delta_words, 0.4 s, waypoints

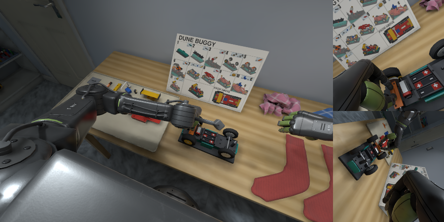R 419 466 245, 0 89 46, -94 -16 31, 0, tips 21 44 80, 17 48 124, 6 43 75, -10 40 66, -22 39 60. L 116 541 308, 9 99 -6, -37 -2 -93, 3, tips 15 -31 123, 17 -53 124, 6 -45 64, -10 -42 57, -21 -41 52. Base. Head 22 55. Camera 626, 0 82 58, 100 0 0

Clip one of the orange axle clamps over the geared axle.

R right 1 down 1 tipaway 0t500500500i500500500m500500500r500500500l500500500 L left 1 down 5 tipaway 0 close 1t501500500i500498501m500500502r500500502l500500502 B499501500 E497499
